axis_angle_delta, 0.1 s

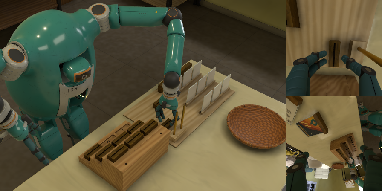R 379 -391 1094, 22 42 -88, -89 45 -1, 126, tips 0 -75 146, 12 74 147, -12 74 147. L 457 239 809, 0 0 -100, 100 -1 0, 37, tips 0 28 146, 12 -26 147, -12 -26 147. Base. Camera 1138 -867 2025, -46 62 -64, 77 63 5

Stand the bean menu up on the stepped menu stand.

right position: 0.0 0.0 0.0; thumb: 0.0 0.0 0.0; index: 0.0 0.0 0.0; middle: 0.0 0.0 0.0
left position: 0.0 0.0 -0.2; gripper: 3.7; thumb: 0.0 0.0 0.0; index: 0.0 0.0 0.0; middle: 0.0 0.0 0.0
